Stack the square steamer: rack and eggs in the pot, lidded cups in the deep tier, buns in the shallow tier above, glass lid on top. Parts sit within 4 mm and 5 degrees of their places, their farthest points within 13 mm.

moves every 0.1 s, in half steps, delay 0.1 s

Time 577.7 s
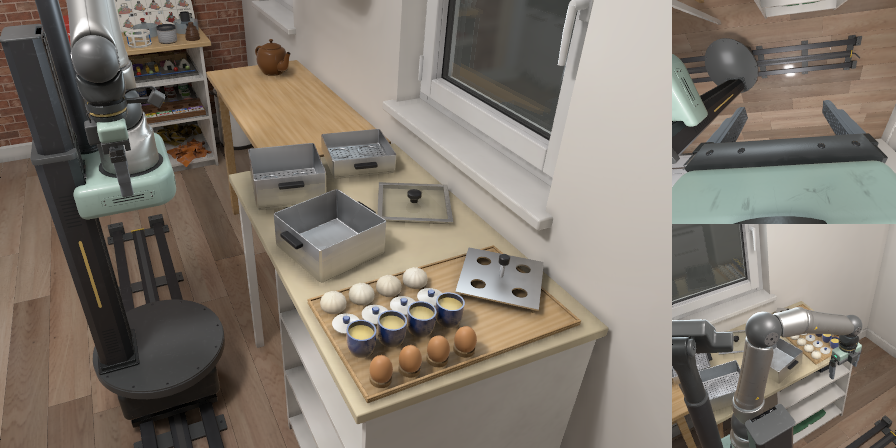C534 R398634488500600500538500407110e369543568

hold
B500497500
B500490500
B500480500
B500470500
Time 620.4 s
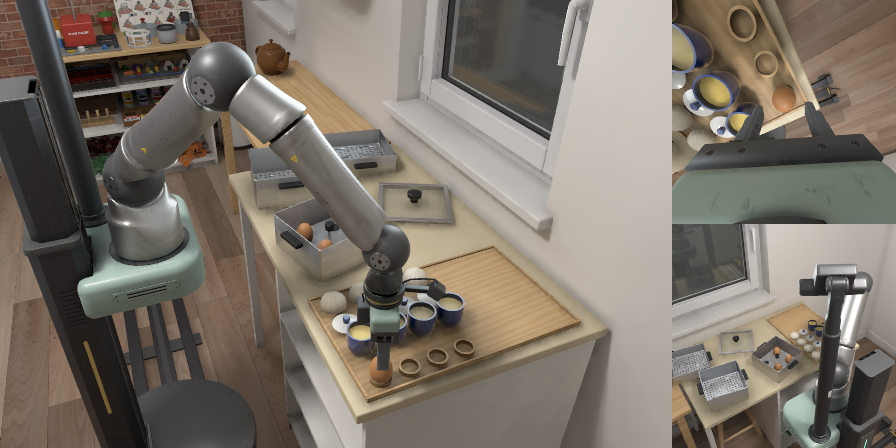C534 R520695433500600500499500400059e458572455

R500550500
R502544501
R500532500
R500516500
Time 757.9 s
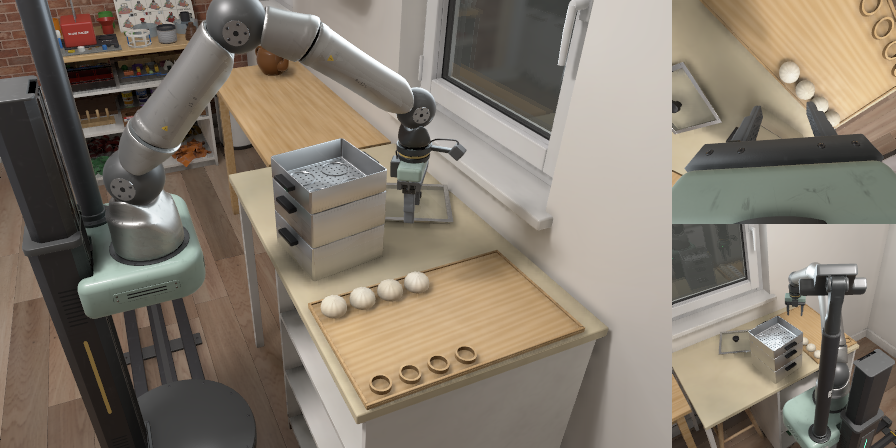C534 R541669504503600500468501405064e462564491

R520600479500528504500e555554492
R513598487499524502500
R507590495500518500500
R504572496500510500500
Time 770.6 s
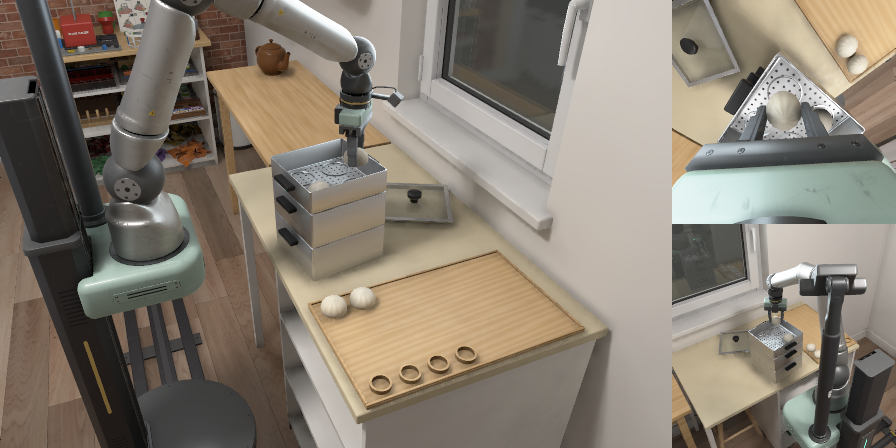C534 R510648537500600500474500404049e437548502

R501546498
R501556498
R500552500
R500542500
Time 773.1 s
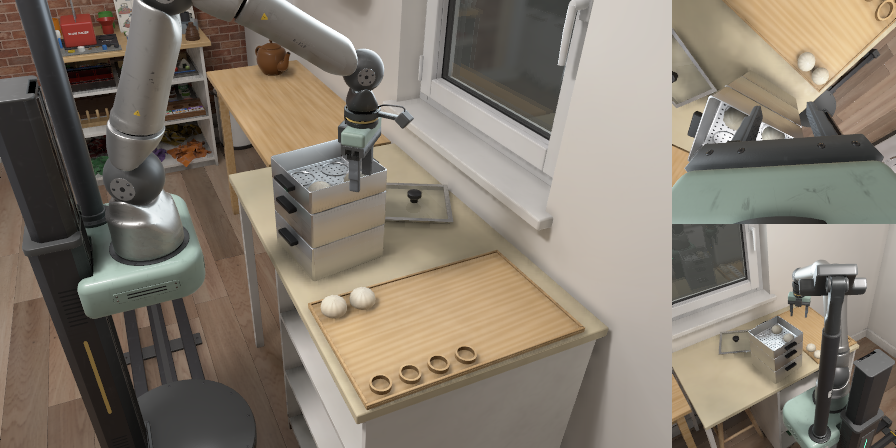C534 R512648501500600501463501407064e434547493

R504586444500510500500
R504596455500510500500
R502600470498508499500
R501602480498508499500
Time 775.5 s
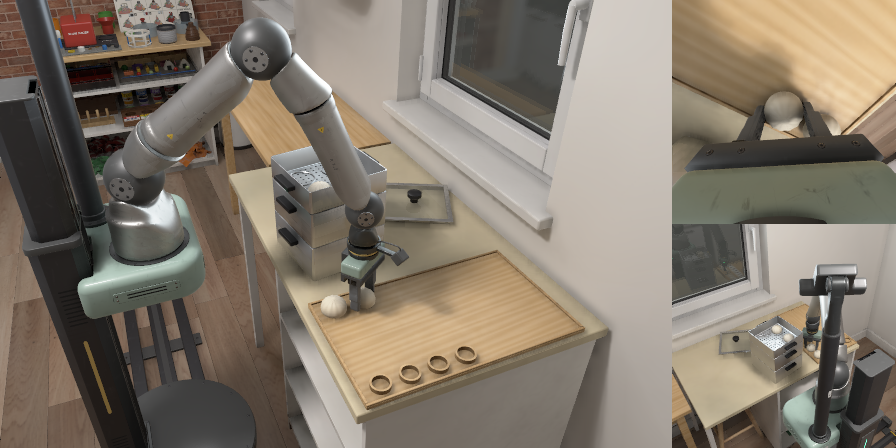C534 R513709487500600500450500414053e469571486

R500498500
R500484500
R500464500
R500436500
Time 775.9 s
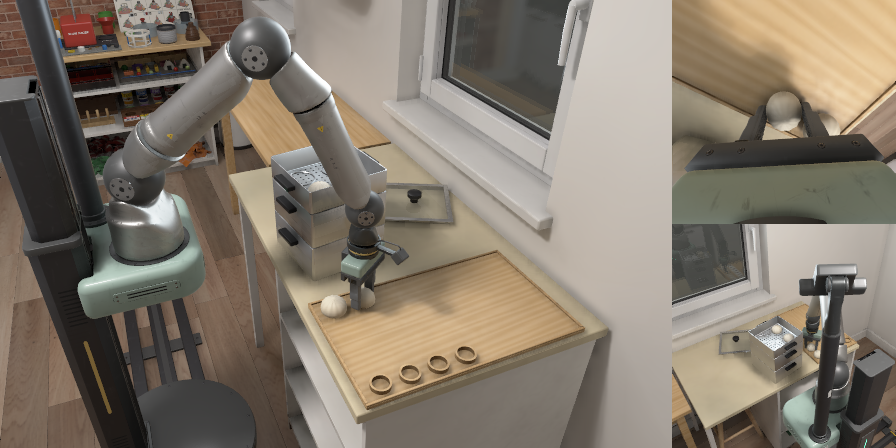C534 R513706487500600500450500414050e466569486

R500414500
R500402500
R500398500e432452497
R498396504e433456500
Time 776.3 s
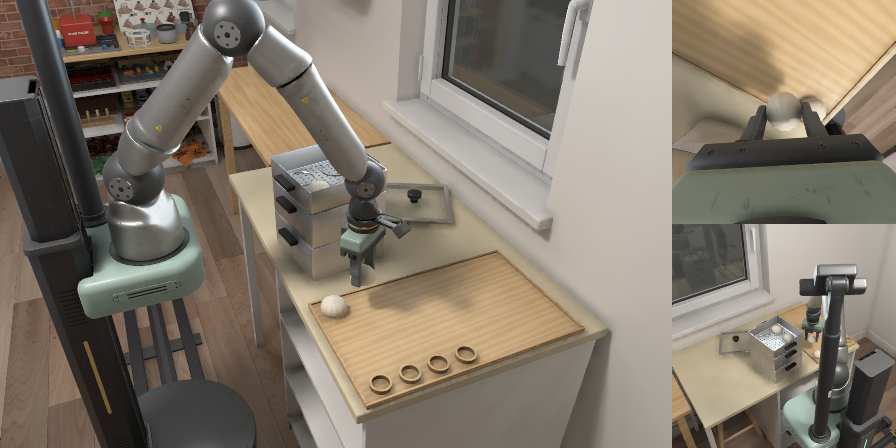C534 R513687487500600500450500414049e453558486

R498394508
R497398519500496500500
R494404530500492500500
R489412548502488501500
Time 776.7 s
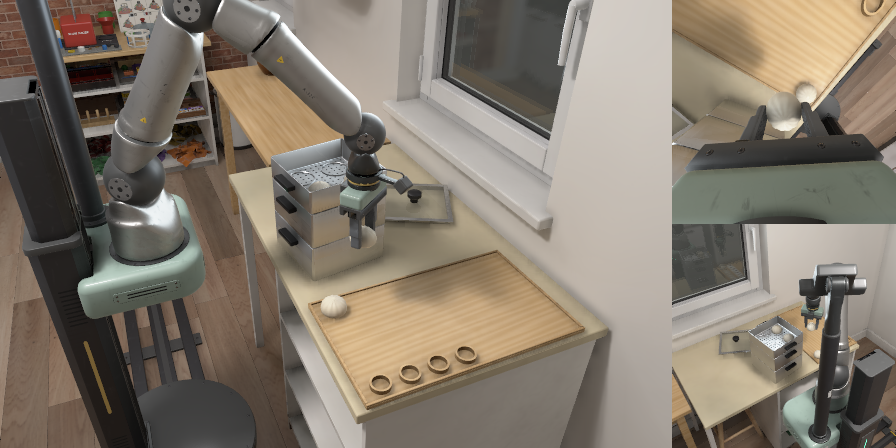C534 R512666489501600500451500413049e442551488

R487422567502486501500
R485438580500484500500
R482454589500484500500
R479470597499484502500
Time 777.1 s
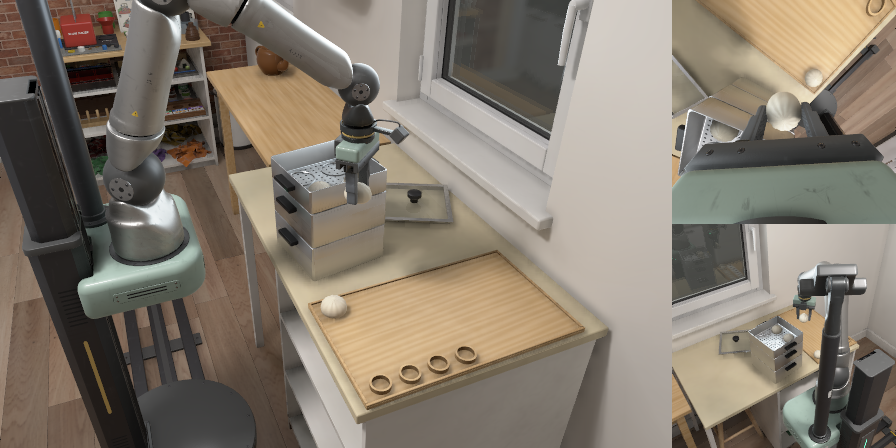C534 R509648505501600500462500408049e429545495

R479480601499484502500
R479486604500484500500
R478490603500484500500
R479494601500486500500
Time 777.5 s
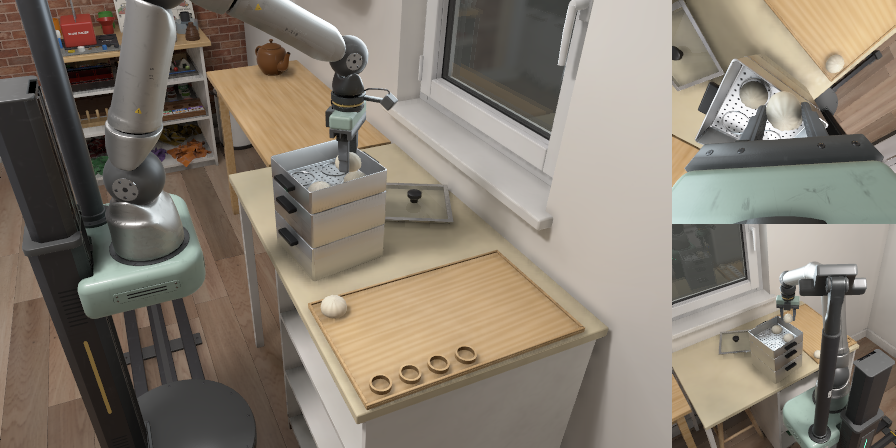C534 R504643528500600499473500404049e428545500

R479496601502486501500
R480504597502486501500
R483512588501488498500
R487524563500492500500
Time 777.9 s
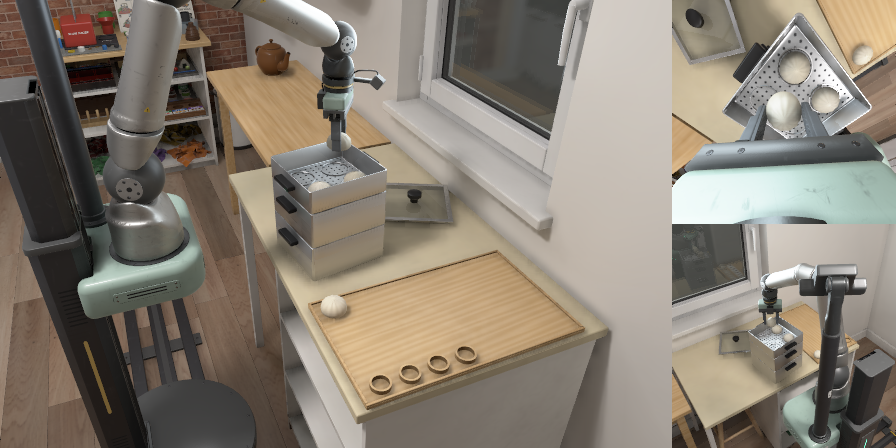C534 R499644550500600500484500401049e431547505

R491528536
R497520514
hold
hold
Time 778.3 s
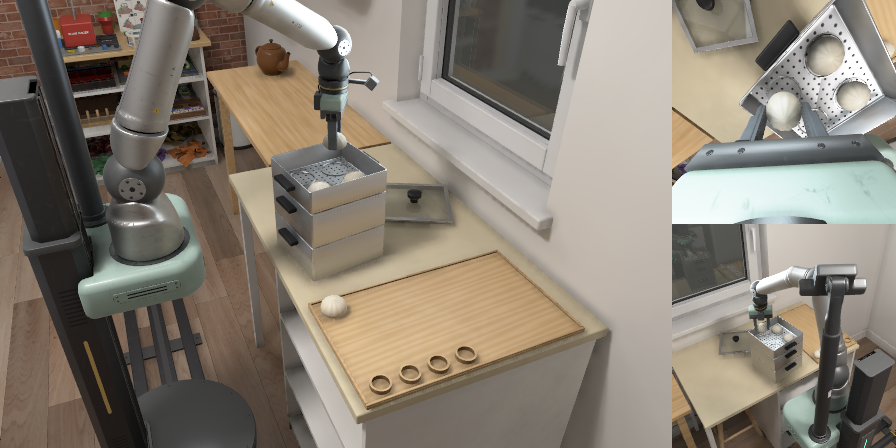C534 R498648557500600499486499401049e434548507

hold
R502516501
R502534501e519506498
R501544498e523510498
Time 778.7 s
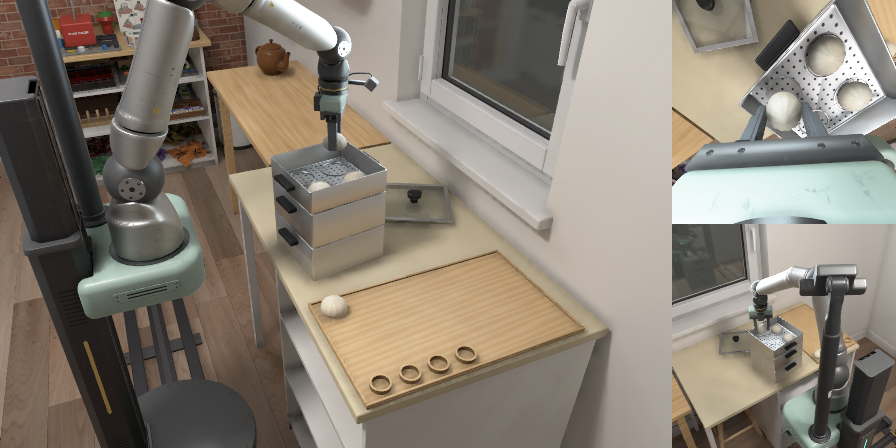C534 R498651557500600500486500401049e436549508

R501546498
R500542500
R500534500
R500526500501500498500
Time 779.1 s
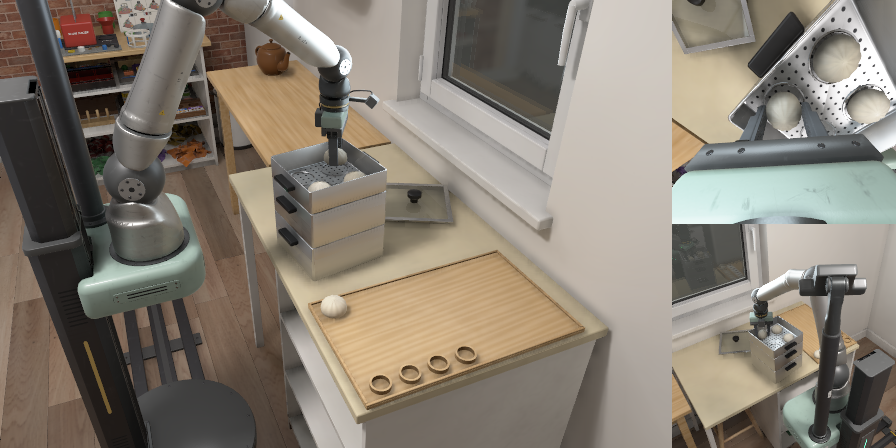C534 R498660556500600500486500401049e441551509

R500518500
R500510500
hold
hold
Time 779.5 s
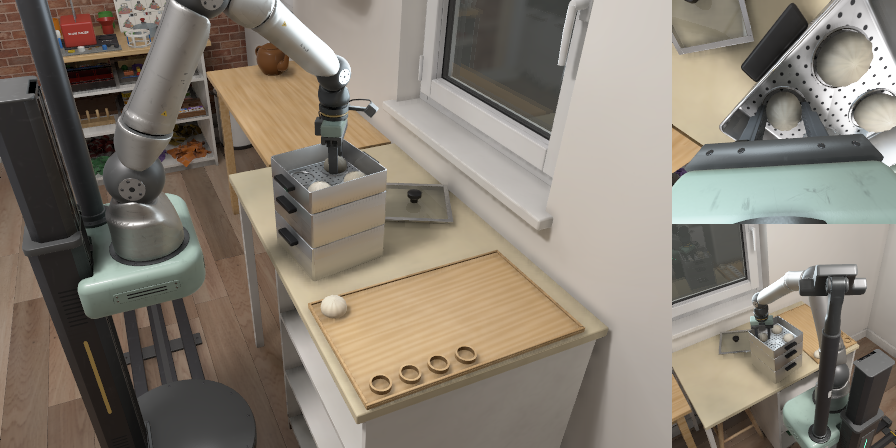C534 R498664556501600500486500401049e442552509

R500500500500500500515
hold
hold
hold
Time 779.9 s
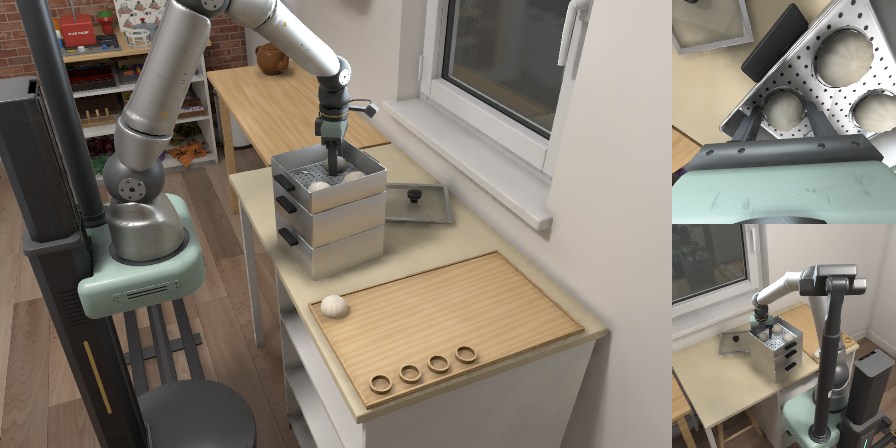C534 R498664556501600500486500401064e442552509

R498494499
R498472499
R499446493500498500500
R501430467500494500500
R500430437501486498500
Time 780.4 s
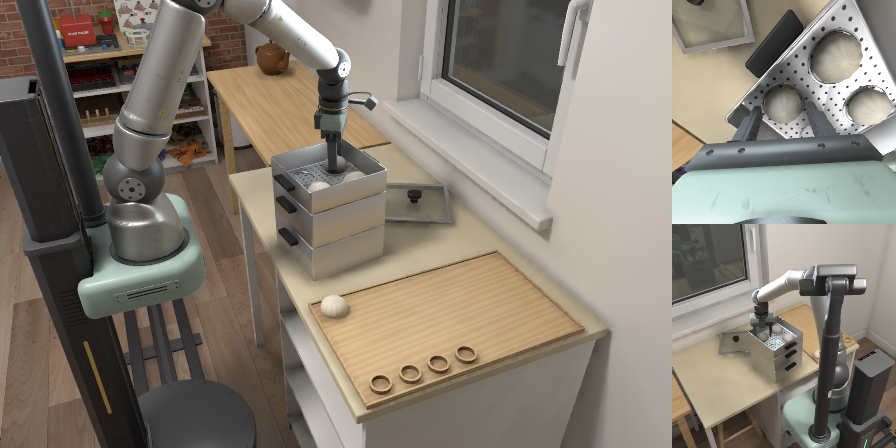C534 R498656555501600500487500401064e435548506

R500444415501476498500
R498462405501468498500
R501476400502464496500
R499484399502464496500
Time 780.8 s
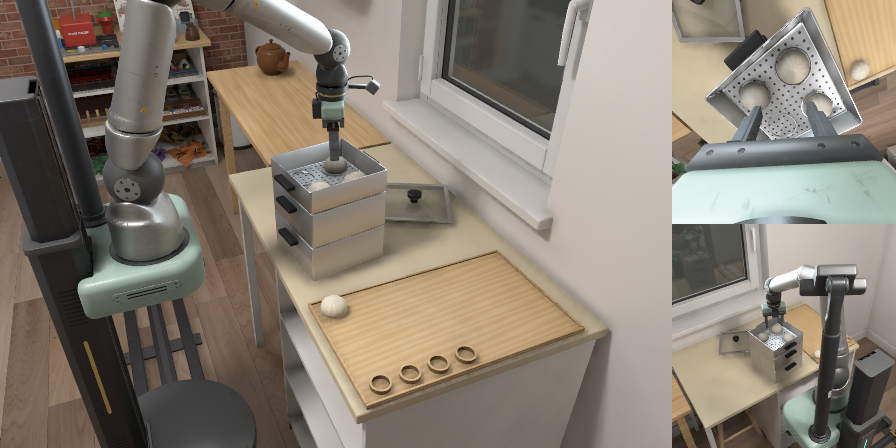C534 R498644536503600502507501400064e422544499

R499490399502464496500
R498494396502462496500
R498500396500462496500
R499510399500462496500
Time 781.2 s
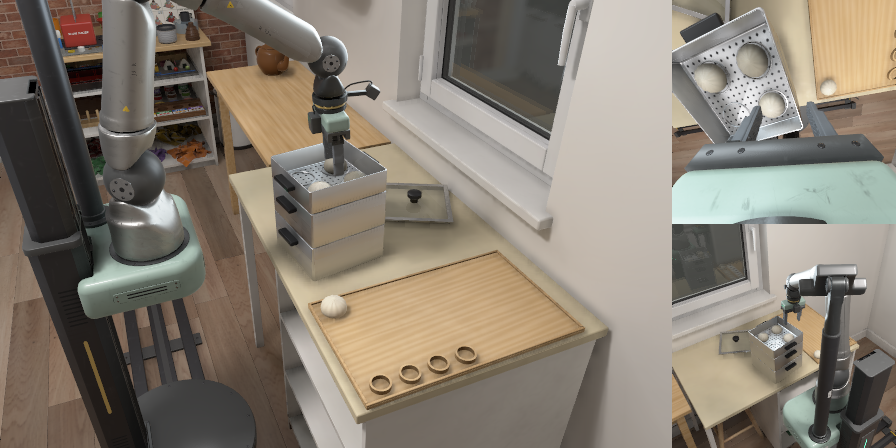C534 R498642516505600504532503405064e416542497

R499530403502462496500
R500548411502462496500
R499566426500462496500
R499580439500464496500
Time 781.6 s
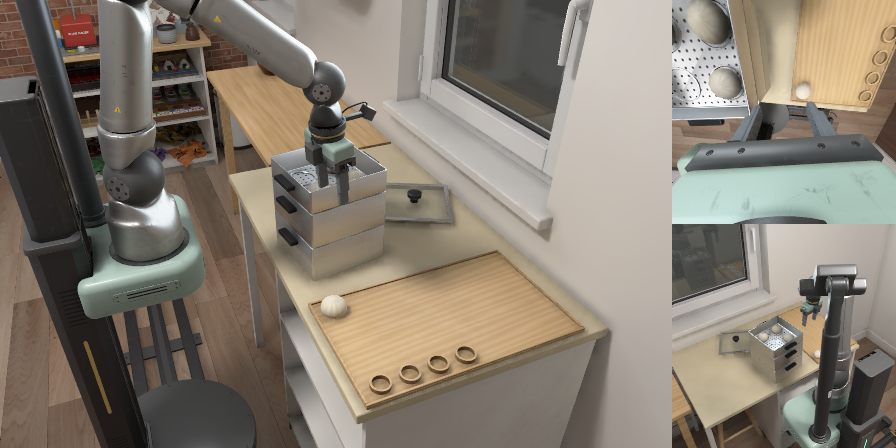C534 R498650492506599508560503420064e419543492

R499590453502464496500
R500596464502464496500e564524452
R499598475500462496500
R500602482500464496500
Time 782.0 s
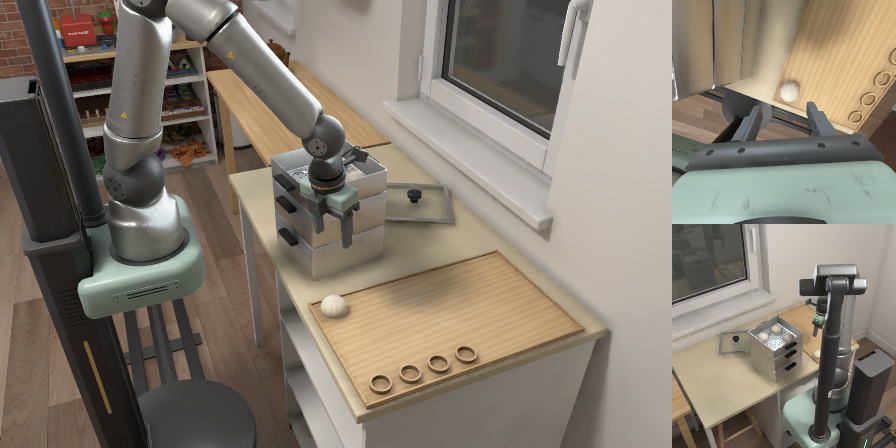C534 R497671482506599511580502440064e434548482

R501598489502468496500
R499592493502474496500
R498574495501484498500
R498554499
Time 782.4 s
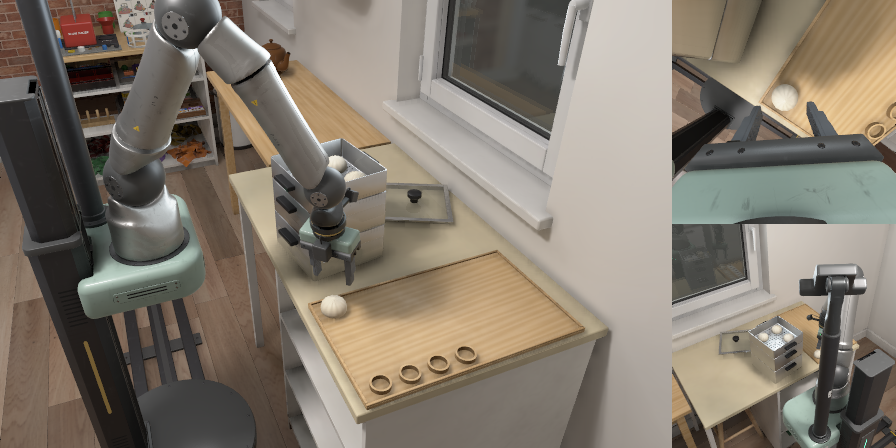C534 R497692480506599514592500460064e448558472

R500528500
hold
hold
R500500500507500495500
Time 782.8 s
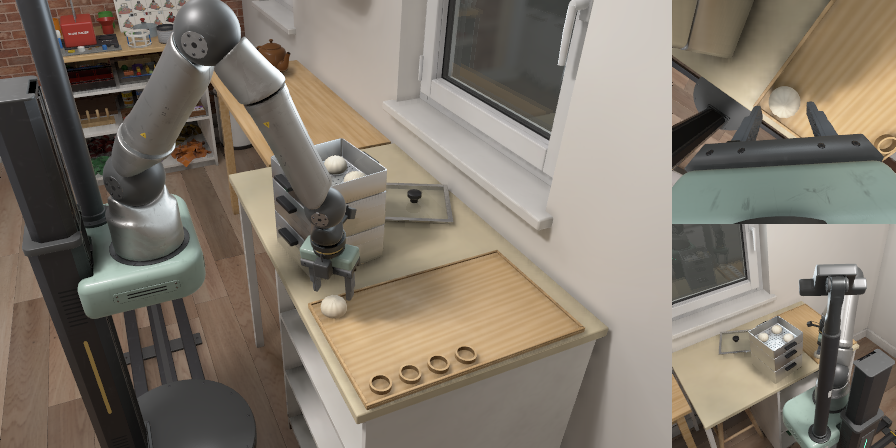C534 R497697480505599514592500461064e451560471

R500502500515500492500
R499504497519500494500
R502504501517500493500
R502512501510500494500
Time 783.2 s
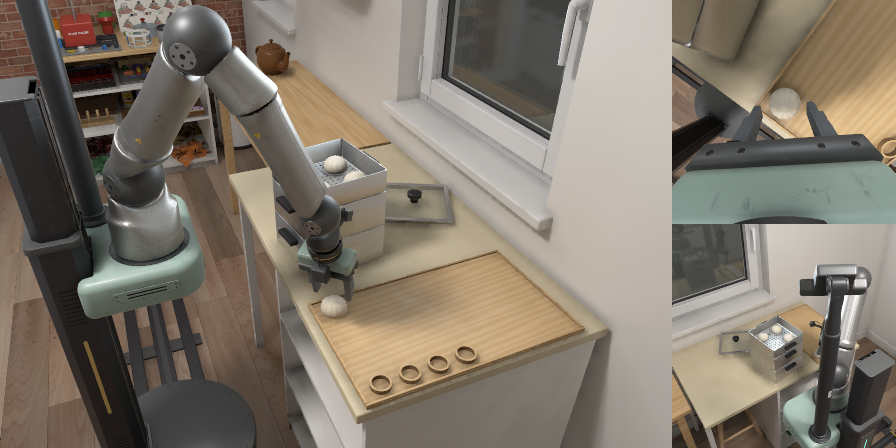C534 R497698480509597523592500461064e448562461

R500522500
R500532500
R501536498
R500534500
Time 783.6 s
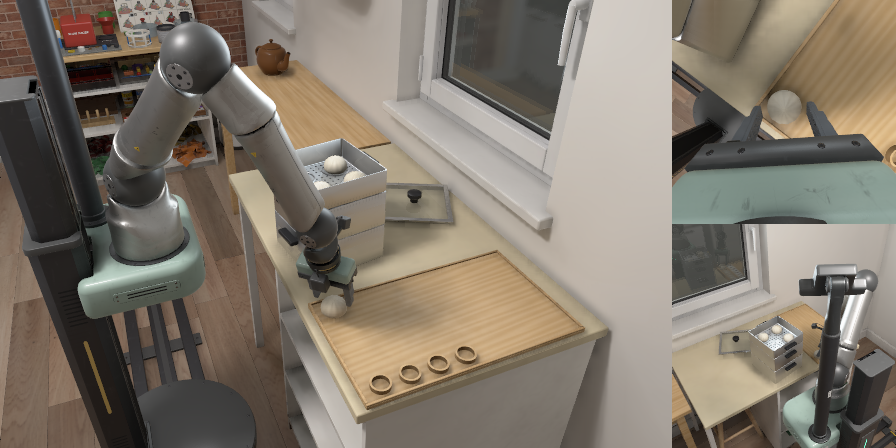C534 R497704480512596527592500461064e451568454

R500526500
R500514500
R500504500
hold
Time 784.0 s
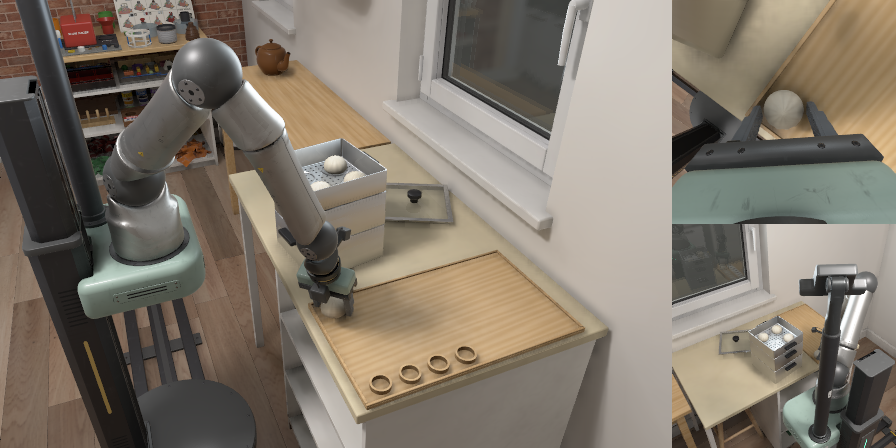C534 R497708480512596527592500461064e453570453

hold
R500500500500498500484
hold
hold
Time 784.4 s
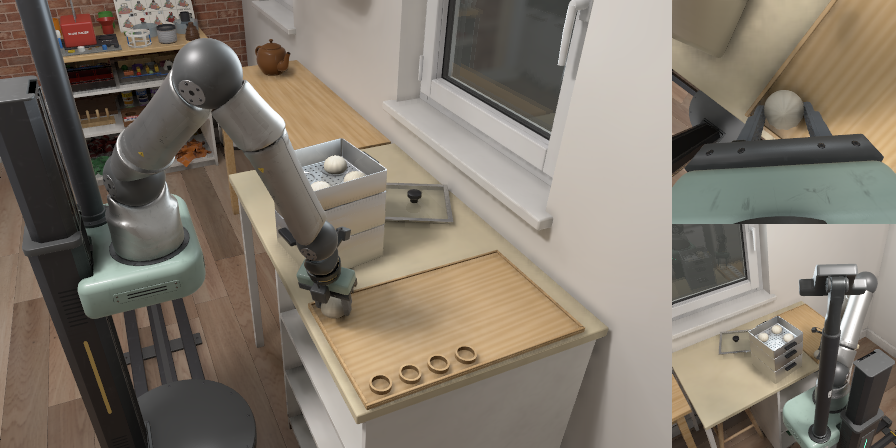C534 R497708480512596527592499462053e453570453

hold
R500498500
R500484500
R500466500
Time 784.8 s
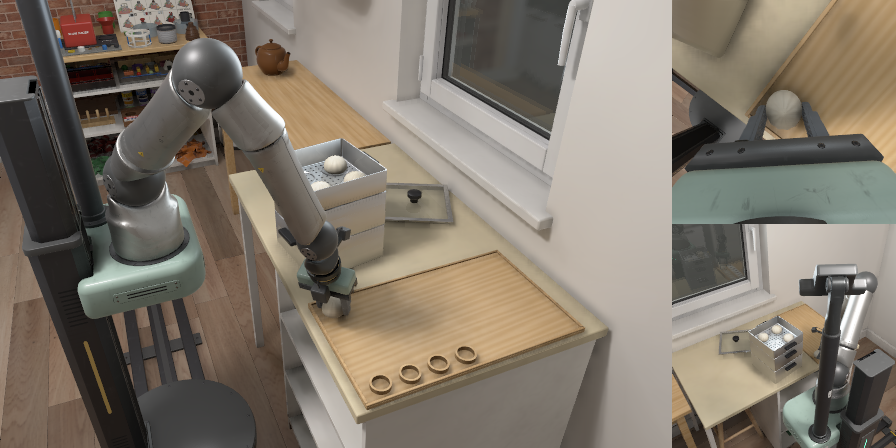C534 R498707480512596527592499462050e452569453

R500440500
R500418500
R500404500
R500400500
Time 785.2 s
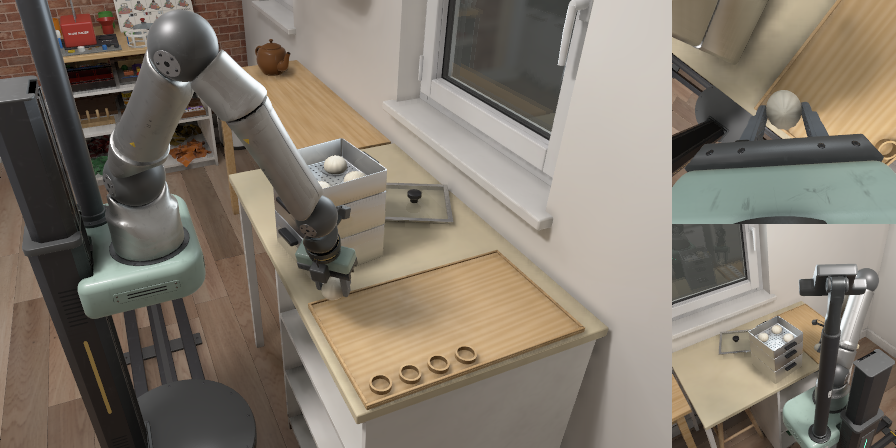C534 R497693480512596527592499462049e444561457

R499398502
R499398506
R497400514502502501500
R494404526502504501500
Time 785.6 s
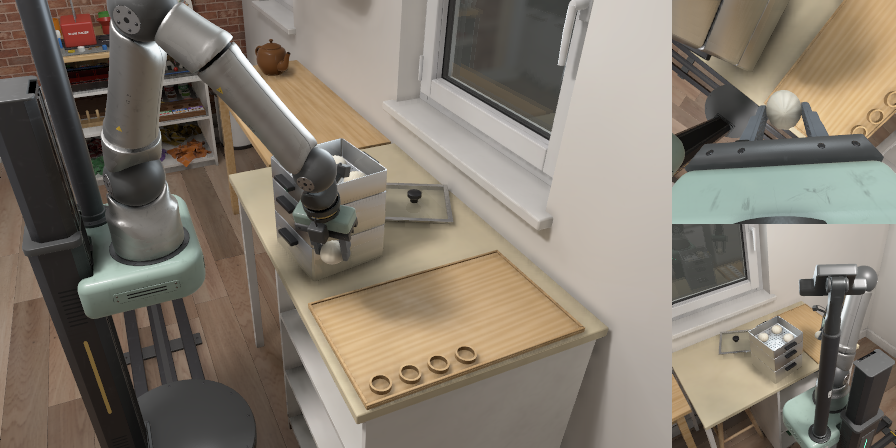C534 R497667481512596527592499461049e425548472

R488410541500506500500
R483420556500506500500
R479434572500506500500
R477450582500508500500
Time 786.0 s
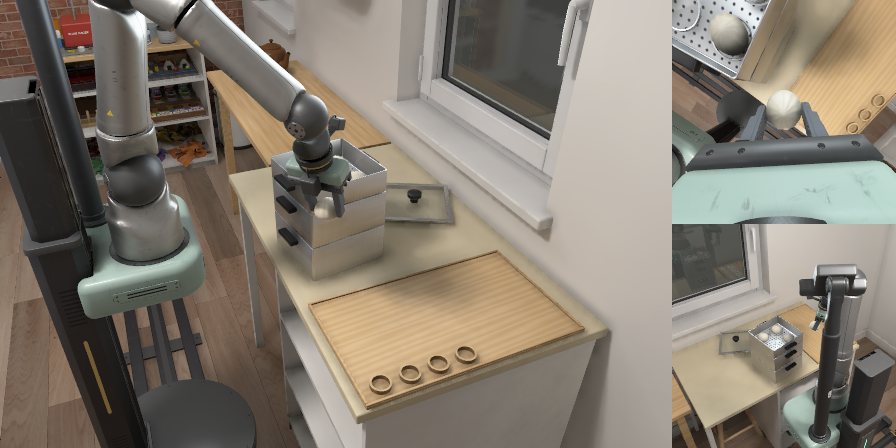C534 R493649493514596526590499457049e412542491

R473466589502508501500
R471478593502506501500
R472486596500506500500
R471488597500506500500
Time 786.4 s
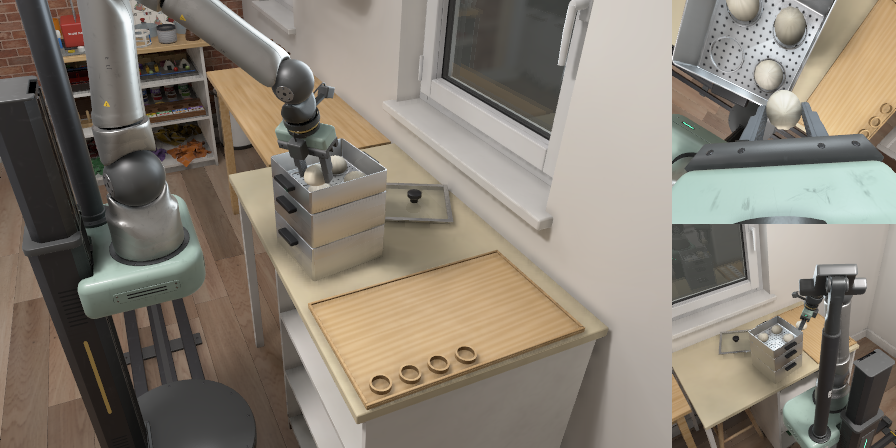C534 R487643514515596525588499452049e401541505

R471492597502506501500e457506546
R471496597503508499500e462508541
R472504591501506498500e470506530
R476512580500504500500e483504516
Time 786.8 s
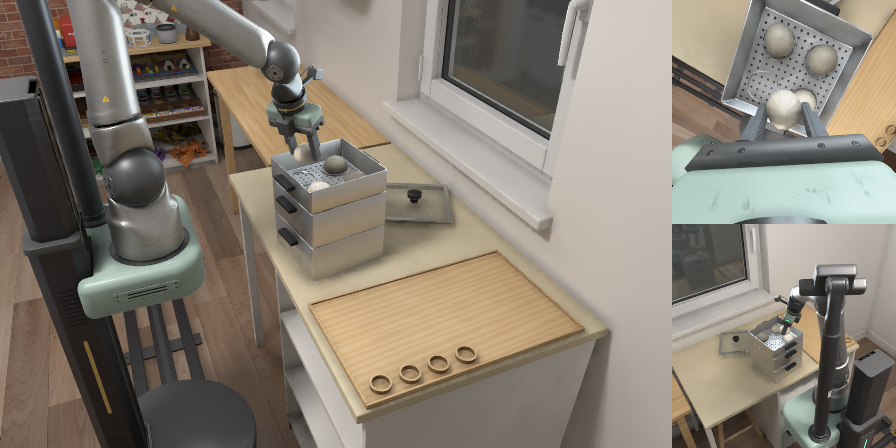C534 R480642535517595524585499447049e392543514

R483522556502504501500e504500502
R490528533e516496490
R497518514
R500506504
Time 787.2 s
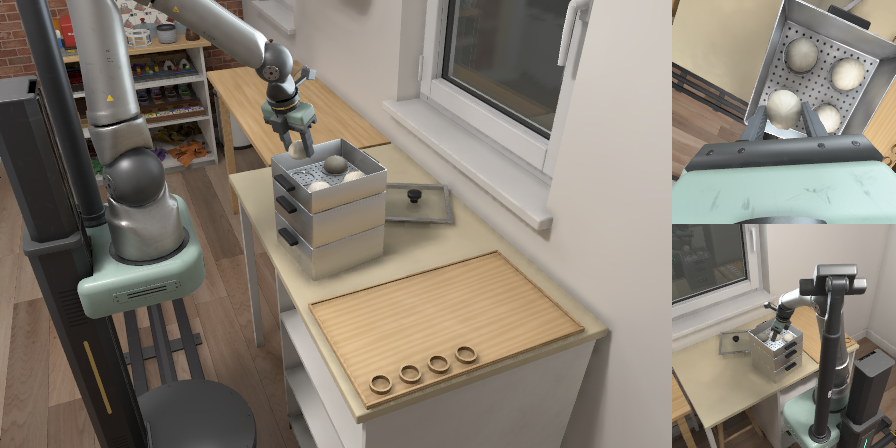C534 R478647544517595525584499446049e394542513

hold
hold
hold
hold
R500516500
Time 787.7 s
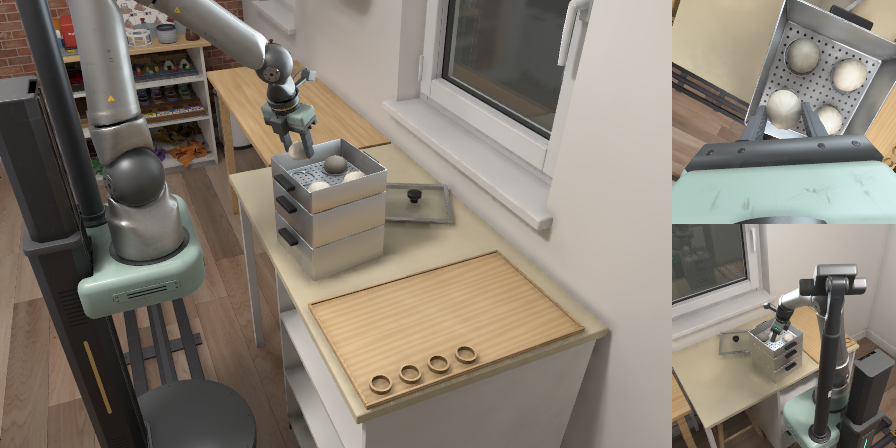C534 R478647544517595525584499446049e394542513

R499532502
R500544500
R498548499
R498542499
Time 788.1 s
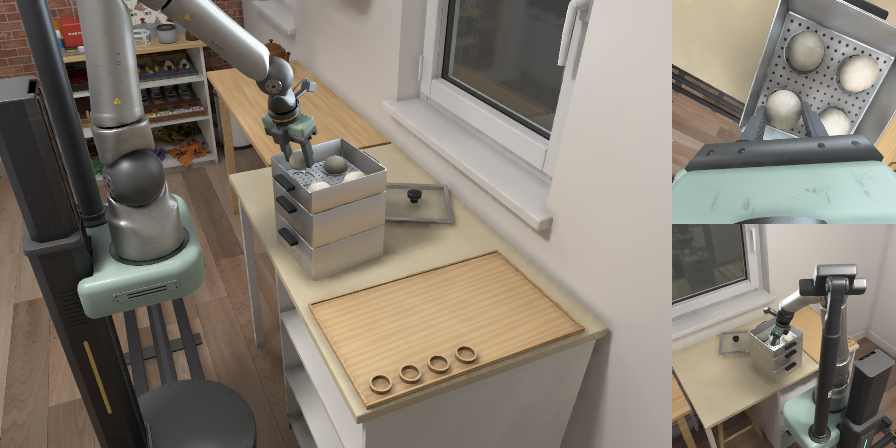C534 R478656544517595525584499446049e404541504

R500534500
R502526501
R501518503
R499510502
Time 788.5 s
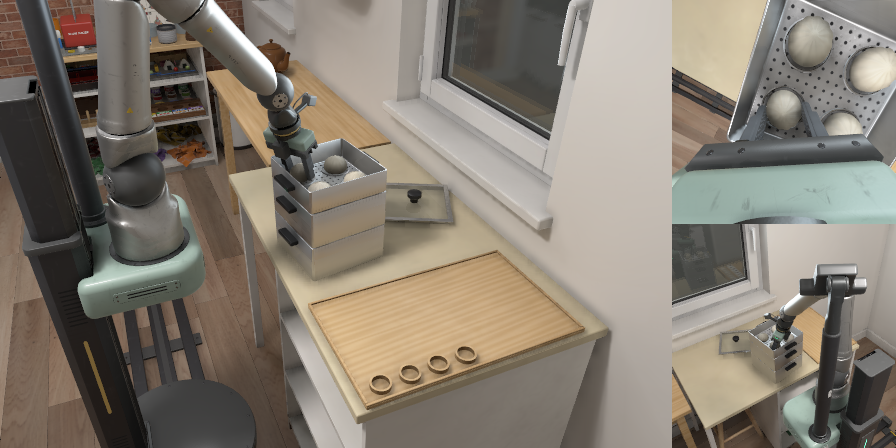C534 R478662545517595525584499446049e415542494

Re508502493
hold
hold
R500498500500500500515
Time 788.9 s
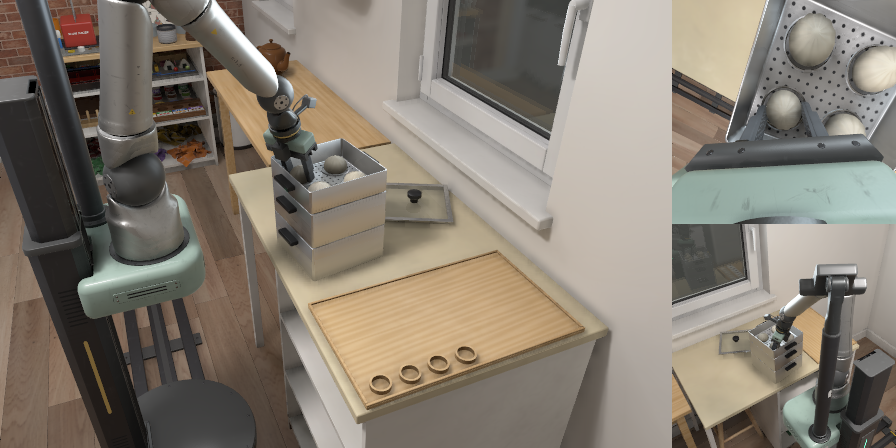C534 R478663544517595525584499446049e417542493

hold
R500500500
hold
R500496500
R501474498e454494538
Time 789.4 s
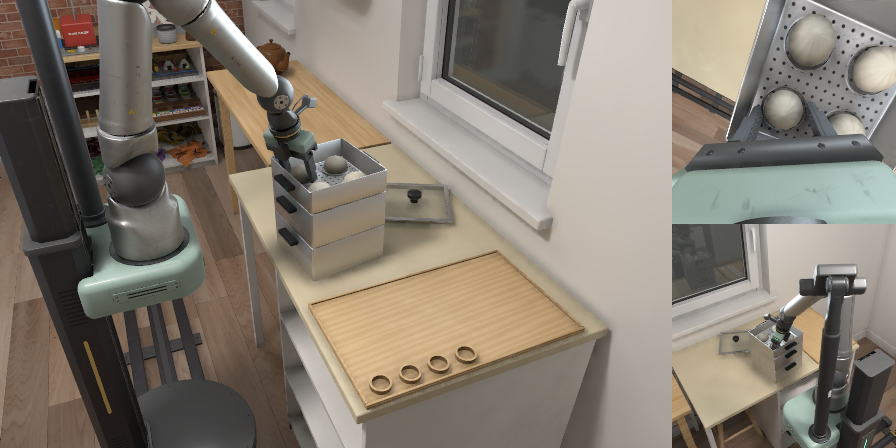C534 R478663544517595525584499446064e416542493

R503450499497500501500e414492587
R517432515e426498581
R538422528500502500500
R545442527501504503500
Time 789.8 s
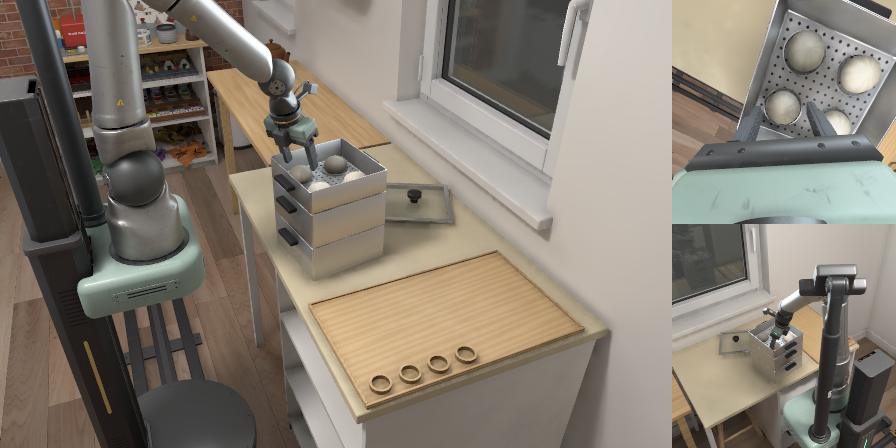C534 R481651547517596524584499445064e402541507

R542470528499506502500
R546484525500506500500
R543488526500504500500e586516436
R551494537499506502500e594524460
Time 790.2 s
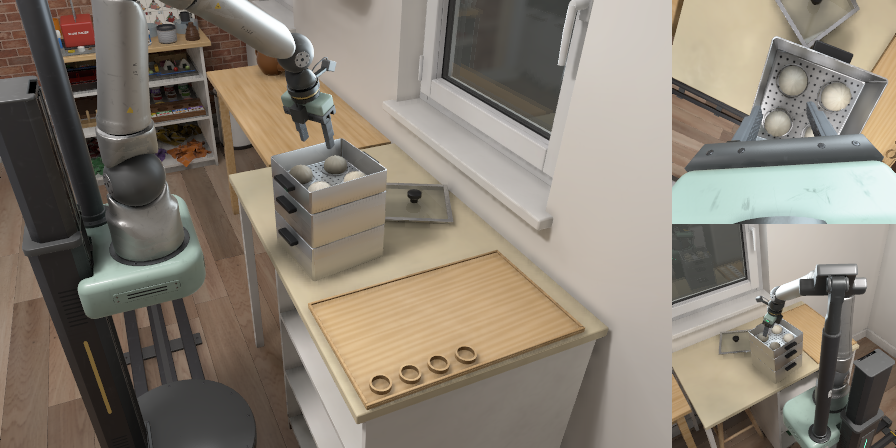C534 R490644552517596523582500442064e420543490

R572500545499510502500e610534481
R585510554498512504500
R588518557496512503500
R590522556496512503500
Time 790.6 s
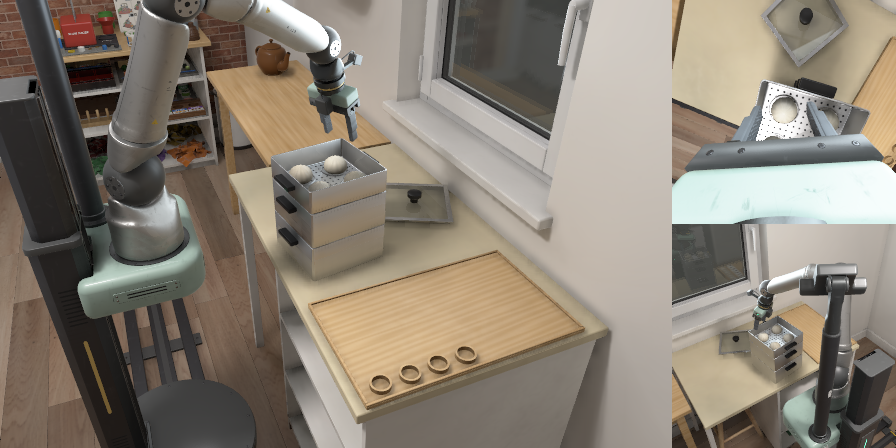C534 R506645563516597520577501436064e445552491

R589524555497512501500
R587526555497512501500
R586532556497512501500e580568551
R585540554499512502500
